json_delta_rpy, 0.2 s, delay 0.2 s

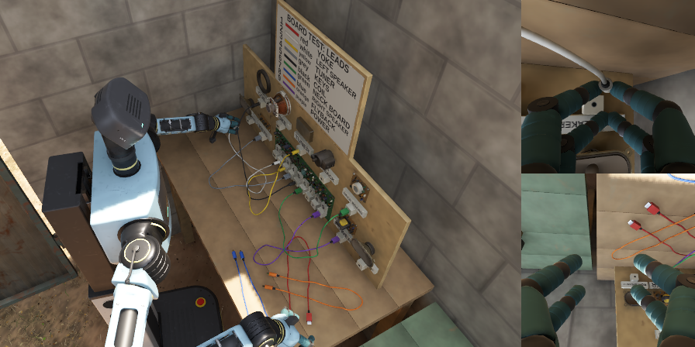R 408 -384 206, 54 20 -82, -34 94 0, 50, tips 19 -33 131, 19 33 131, -19 33 131, -19 -33 131. L 425 618 62, 71 45 -54, -54 84 0, 6, tips 19 9 130, 19 -13 130, -19 -5 130, -19 6 130. Base. Camera 218 -777 1318, 15 65 -75, 97 -22 0

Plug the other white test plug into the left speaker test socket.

{"left": {"grip": 0.00, "thumb": {"thumb_x": 0.0, "thumb_y": 4.0, "thumb_z": 2.0}, "index": {"index_x": 0.0, "index_y": -6.0, "index_z": 3.0}, "middle": {"middle_x": 0.0, "middle_y": -5.0, "middle_z": 3.0}, "ring": {"ring_x": 0.0, "ring_y": 5.0, "ring_z": 4.0}}}
